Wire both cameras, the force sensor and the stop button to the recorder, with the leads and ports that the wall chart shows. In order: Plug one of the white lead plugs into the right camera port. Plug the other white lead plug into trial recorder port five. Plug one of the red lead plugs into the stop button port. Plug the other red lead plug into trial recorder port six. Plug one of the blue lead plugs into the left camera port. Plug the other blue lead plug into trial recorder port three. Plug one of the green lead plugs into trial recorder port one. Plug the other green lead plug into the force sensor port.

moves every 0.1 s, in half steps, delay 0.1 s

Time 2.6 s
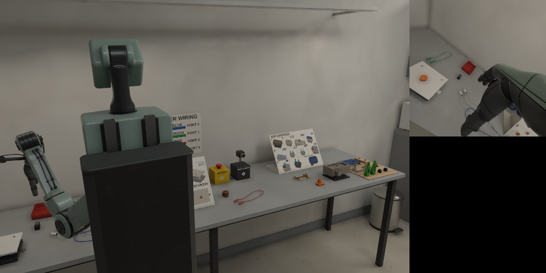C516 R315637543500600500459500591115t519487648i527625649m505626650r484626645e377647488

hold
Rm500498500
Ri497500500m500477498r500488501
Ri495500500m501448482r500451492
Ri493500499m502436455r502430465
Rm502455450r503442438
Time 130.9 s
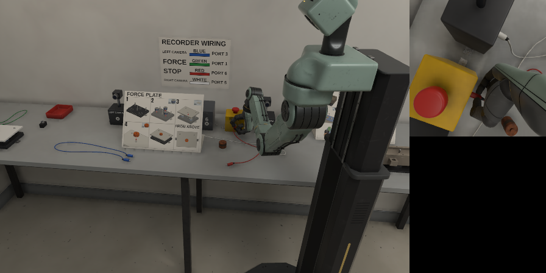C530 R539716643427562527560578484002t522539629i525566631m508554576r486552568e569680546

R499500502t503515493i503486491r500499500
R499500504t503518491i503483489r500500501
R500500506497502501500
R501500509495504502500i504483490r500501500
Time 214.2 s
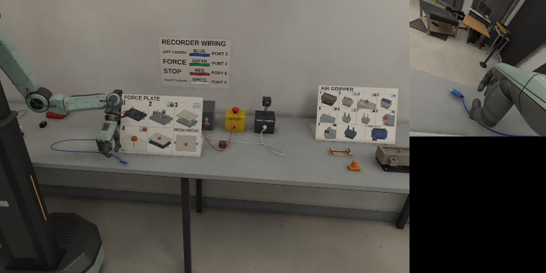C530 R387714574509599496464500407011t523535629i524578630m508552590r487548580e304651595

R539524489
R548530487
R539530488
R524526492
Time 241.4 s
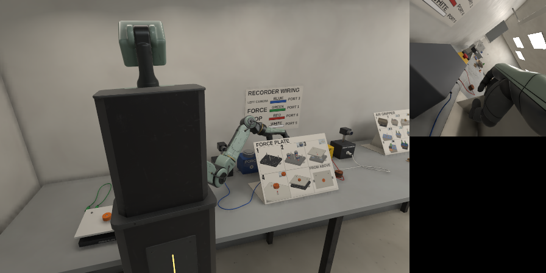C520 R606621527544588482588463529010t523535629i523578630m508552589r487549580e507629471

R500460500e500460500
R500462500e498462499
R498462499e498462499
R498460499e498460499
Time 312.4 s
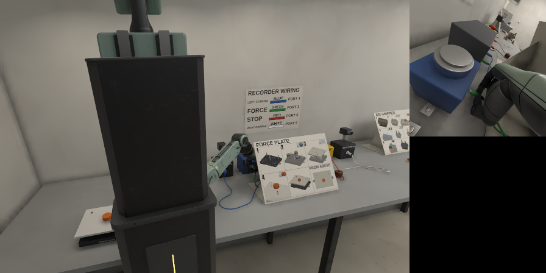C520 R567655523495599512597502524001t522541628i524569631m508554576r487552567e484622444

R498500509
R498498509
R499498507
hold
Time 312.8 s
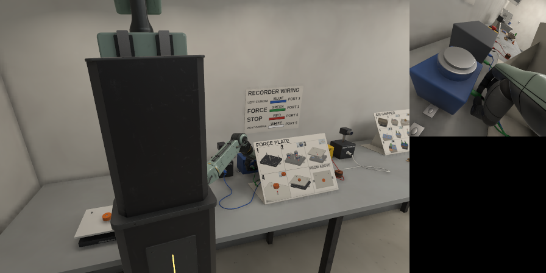C520 R566655524495599512597502524001t522541628i524569631m508554576r486552567e484622445

hold
hold
Rt503510495i502490494r500499501
Rt504516492i503485491
R497500503t504517491
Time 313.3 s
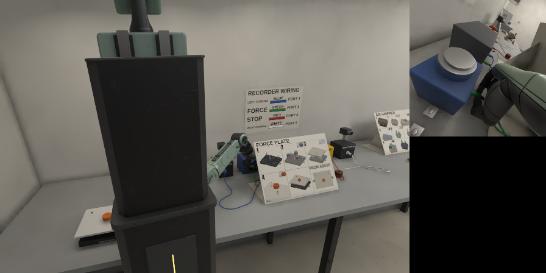C520 R566655524495599512597502524001t522542628i525568630m508554576r487552567e484622445

R498500506i503484491
R495500509500502500500t503516492i501483490
R494498510500504500500
R495500509500504500500
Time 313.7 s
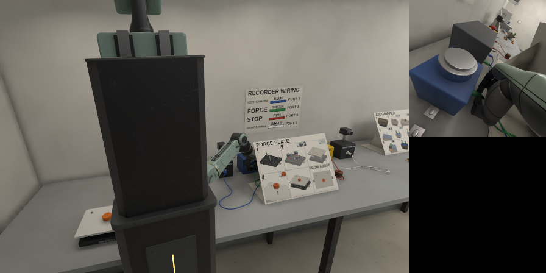C520 R566655525495599512597502522000t522543628i524569630m508554576r487551568e484621446

R495500512499504502500
R495500512499504502500
hold
hold
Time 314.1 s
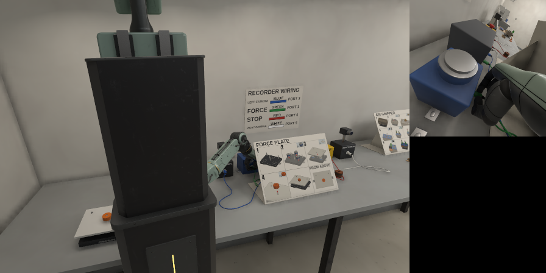C520 R566655525495599512598503519000t521543628i524569630m508554576r487551568e485621447

R494500510
R493502515500502500500
R490502518
R490500521498502499500
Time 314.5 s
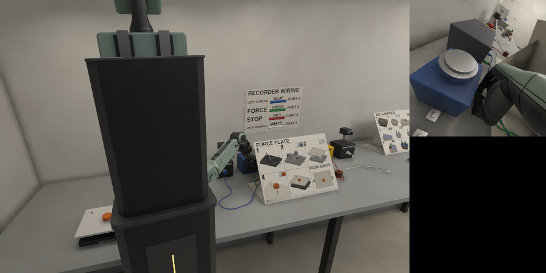C520 R566655525495599512598503518000t520543628i524569630m508554576r487551568e484621447

R489500522498506499500
R490500521500506500500
R489500522500504500500t504516492r500501499
R488498526500504500500
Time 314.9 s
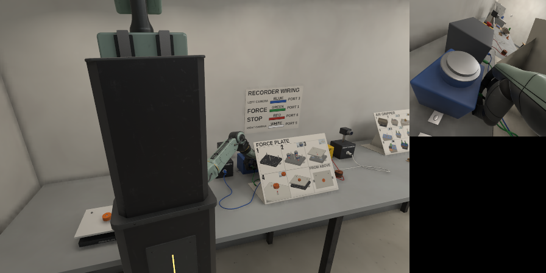C520 R565655526495599512599503513000t519543628i524569630m508554576r487551568e484620449

R486498528
R488500526
R488500526
R488500526
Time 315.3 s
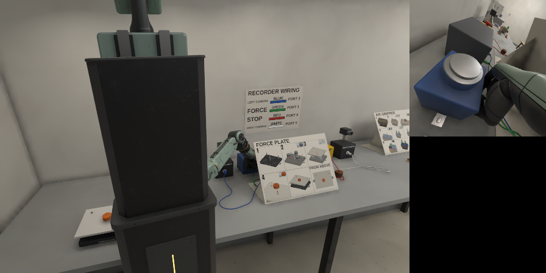C520 R565655528495599512599503511000t517544627i524569631m508554576r487552567e485620450

hold
R489502519
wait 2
R491502511
R492502503
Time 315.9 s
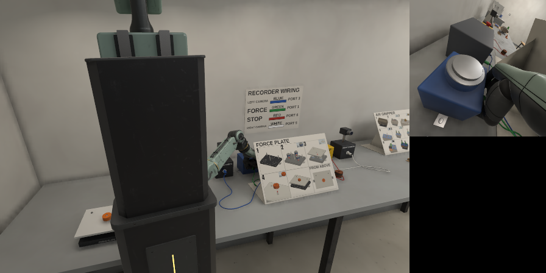C520 R565655529495599512599503511000t517544627i524569631m508554576r487552567e485620450

R493502499
R495502496
R495502496
hold
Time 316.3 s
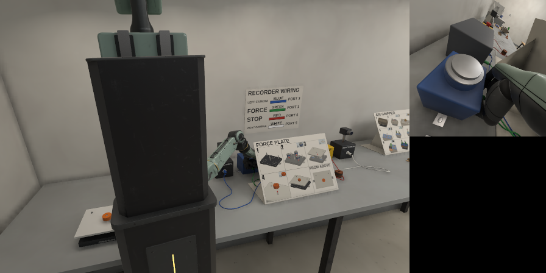C520 R565655528495599512599503512000t519544627i524569631m508554576r487552567e484620450

R496502499
hold
Rt503511495i503487493
Rt501504498i501495498
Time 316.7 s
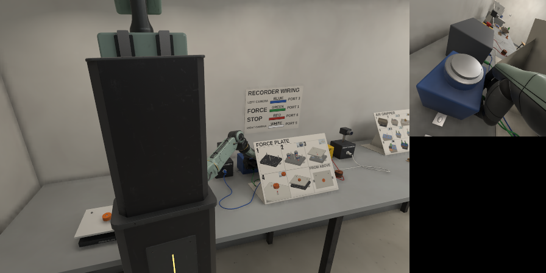C520 R565655528495599512599503512000t519544628i524569631m508554576r486552567e484620449

R496502502t500499500i499500500
Ri499501500
Rt500499500
Rt500499500i500500499
R497502500t500496500i499502499
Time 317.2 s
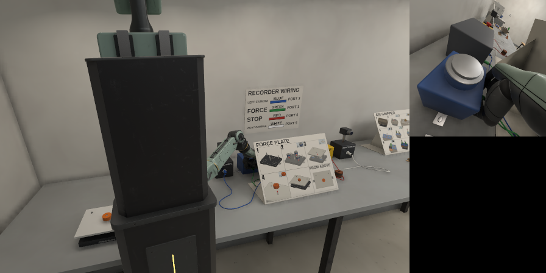C520 R565655528495599512599503512001t519543628i524571631m508554576r487552567e484620450

R498498499t501492500i499507499m500499504r500498504
R498492496t502490501i499511499m500500507r500497507
R502484491t502490501i498512499m500500507r500497508
R503478487t502493501i499506500m500500507r500499507
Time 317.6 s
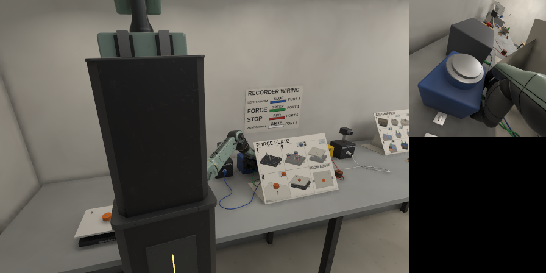C520 R564654528495599512599503512014t521534628i523580630m508554581r487549572e484620449

R501470480m500499506r500499505
R497466476499500502500m500499505r500500504
R484466470495498503500
R468470464489496504500
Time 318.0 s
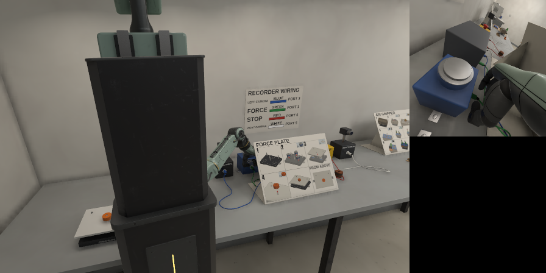C520 R564647523495599511599504512020t522529629i522584630m508553589r487548579e484621448

R448476463485494505500
R429480462482490506500
R421482460482488503500
R416482456483486498500
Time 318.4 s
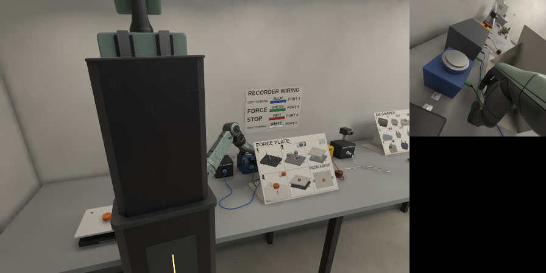C520 R553642516492600502598507516021t522528629i522584630m508553589r487549580e480623446

R420476449485488493500
R426468441488494487500
R436460436490500481500
R447454433491506477500
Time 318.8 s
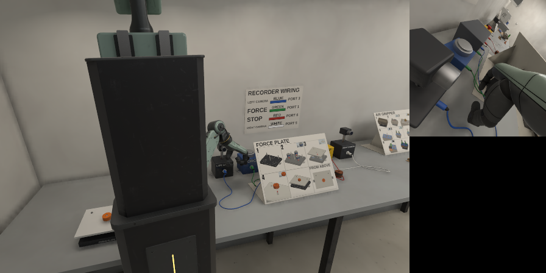C520 R536637504499600492597503523021t522528629i522584630m508553589r487549580e470627438

R457448428493512475500
R464444429494514473500
R471448435494514476500
R476456445496512480500
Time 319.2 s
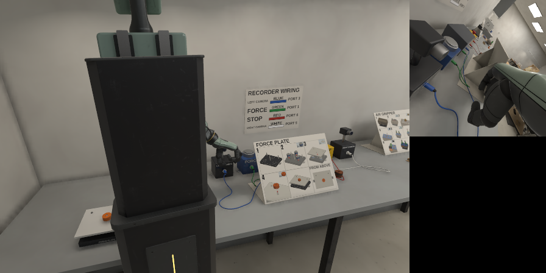C520 R527625488518597487597484516021t522528629i522584630m508553589r487549580e461630428

R486468461496508486500
R493480475497506492500
R496490489498504496500
hold
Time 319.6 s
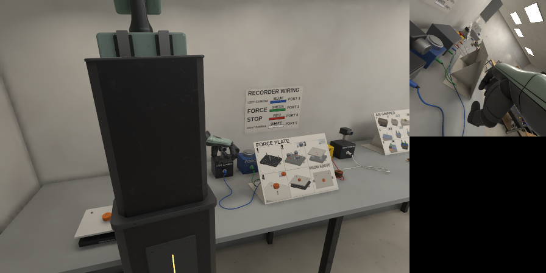C520 R524618479528595484596473510021t522528629i522584630m508553589r487549580e458630423

hold
hold
hold
hold
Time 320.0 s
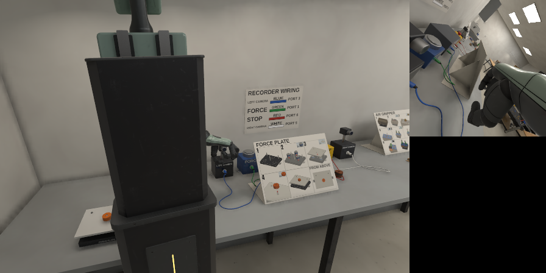C520 R524617479529594483596473509021t522528629i522584630m508553589r487549580e458630423

hold
hold
hold
hold
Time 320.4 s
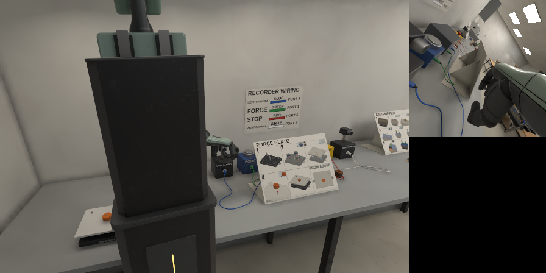C520 R524617479529594483596473509021t522528629i522584630m508553589r487549580e458630423

hold
hold
hold
hold
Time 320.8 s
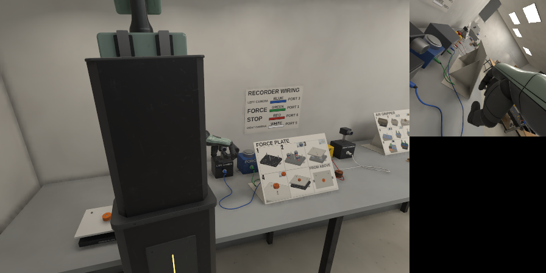C520 R524617479529594483596473509021t522528629i522584630m508553589r487549580e458630423

done
